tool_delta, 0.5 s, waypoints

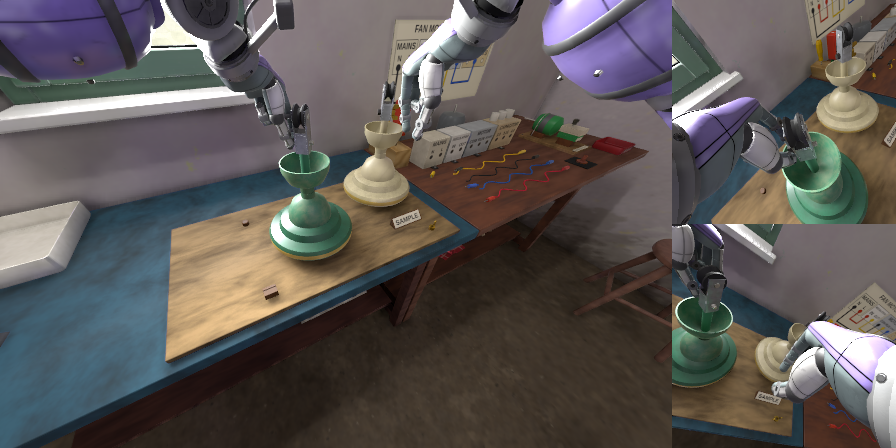R 126 128 381, 0 100 0, -26 0 97, 9, tips 15 30 124, 15 64 125, 6 44 74, -10 40 66. L -89 159 411, 20 98 1, 5 0 -100, 0, tips 19 -36 124, 26 -57 126, 7 -45 62, -10 -43 56. Base. Camera 421, 0 67 74, 100 0 0

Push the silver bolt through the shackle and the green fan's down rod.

R500500500500500500501t500499501i500501500m500500501r500500500 L499501500500500500501t502482493i493518491m500500500r500501500 B500500500
